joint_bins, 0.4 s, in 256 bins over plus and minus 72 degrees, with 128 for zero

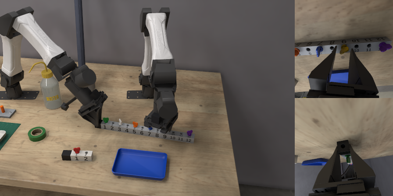R joints 58 21 109 14 80 -14, 278 94 20, 15 59 -79, -97 24 0, 25. L joints -6 12 109 59 90 -36, 340 354 43, 1 0 -100, 50 86 0, 32. Camera 1117 256 710, -82 3 -57, 3 100 1

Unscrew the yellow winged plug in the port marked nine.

128 128 128 128 128 128 49 134 119 139 127 128 62 110
